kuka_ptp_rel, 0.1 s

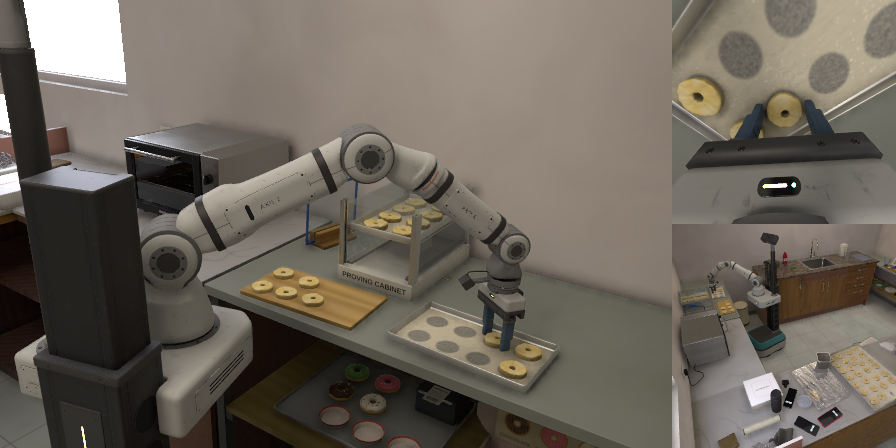R joints 59 59 70 1 52 -8, 407 -578 18, 1 1 -100, 78 63 1, 59. Torso joints 509. Base. Camera -822 -640 719, 88 32 -35, 34 -94 2

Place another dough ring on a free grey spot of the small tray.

PTP_REL {A1 0.03, A2 -0.01, A3 0.01, A4 0.03, A5 0.00, A6 -0.05}
GRIP(62.0)
